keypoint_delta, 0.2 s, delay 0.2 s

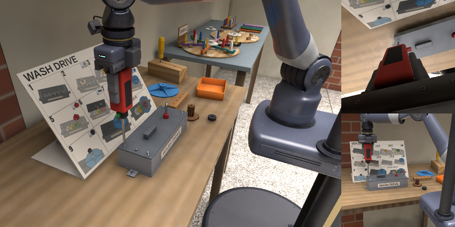R -105 265 531, -1 100 2, 41 -1 91, 42. Base. Camera 493, 2 51 86, 100 -4 0

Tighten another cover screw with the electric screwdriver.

R500511500504499510495499491 B500500500
